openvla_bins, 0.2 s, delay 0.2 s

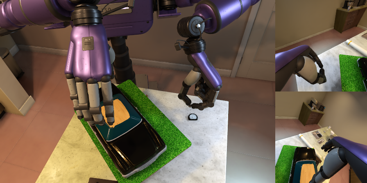R -99 12 760, 9 65 75, 2 75 -66, 168, tips 26 -18 216, 37 182 218, 7 183 219, -22 184 213, -49 181 180. L 235 62 975, -33 81 50, -88 -45 16, 0, tips 29 -64 196, 32 -95 198, 11 -78 112, -17 -74 100, -38 -72 91. Camera 971, -9 -65 -75

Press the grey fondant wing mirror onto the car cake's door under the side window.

128 128 128 128 128 128 255 128 128 128 128 128 128 128 128 128 128 128 128 128 128 128 108 117 119 99 132 156 0 128 128 128 128 128 128 128 128 128 128 128 128 128 128 128
